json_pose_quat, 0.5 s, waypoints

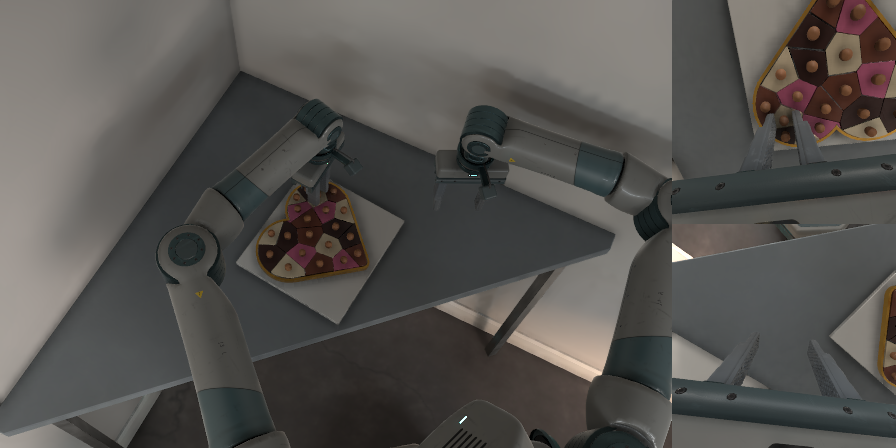R 628 -193 97, 0 0 -100, 17 99 0, 74. L 728 76 38, 0 0 -100, -77 64 0, 26. Base. Camera 7 197 1374, 43 -10 -90, -17 -98 2
{"right": {"position": [0.628, -0.193, 0.097], "rotation": [0.001, -0.085, -0.996, 0.000], "gripper": 0.074}, "left": {"position": [0.728, 0.076, 0.038], "rotation": [0.001, -0.426, 0.905, 0.000], "gripper": 0.026}, "base": [0.000, 0.000, 0.000]}

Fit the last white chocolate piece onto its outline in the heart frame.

{"right": {"position": [0.628, -0.192, 0.097], "rotation": [0.000, -0.085, -0.996, 0.000]}, "left": {"position": [0.726, 0.081, 0.089], "rotation": [0.001, -0.422, 0.906, 0.001]}}
